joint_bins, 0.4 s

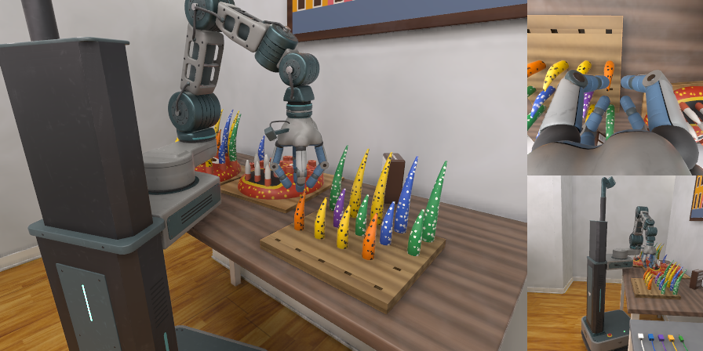R joints -2 106 12 116 -1 53 -124, 146 -323 940, 1 0 -100, 94 34 1, 35, tips 0 -27 157, 27 0 157, 0 27 158, -27 0 157. Torso joints 588. Base. Camera -567 -506 1203, 88 34 -32, 35 -94 -3

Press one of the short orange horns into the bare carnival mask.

134 129 155 132 128 96 120 56 128 128 128 128 128 128 128 128 128 128 128 128 128 128 128 128
